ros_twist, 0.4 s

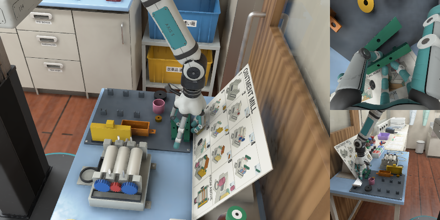R 663 -55 27, 0 0 -100, 100 0 0, 30, tips 0 -23 147, 112 -36 130, 13 19 147, -14 19 147, -111 -36 131. Base. Camera 617 -831 776, -4 75 -66, 100 8 4

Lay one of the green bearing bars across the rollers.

twist: {linear: {x: -0.001, y: 0.000, z: 0.000}, angular: {x: 0.00, y: 0.00, z: 0.00}}
gripper: {position: 0.021}
thumb: {thumb_x: 0.000, thumb_y: 0.013, thumb_z: 0.002}
index: {index_x: 0.000, index_y: 0.000, index_z: 0.000}
middle: {middle_x: -0.007, middle_y: -0.011, middle_z: 0.001}
ring: {ring_x: 0.007, ring_y: -0.010, ring_z: 0.000}
little: {little_x: 0.000, little_y: 0.000, little_z: 0.000}
cmd_vel: {linear: {x: 0.000, y: 0.000}, angular: {z: 0.000}}
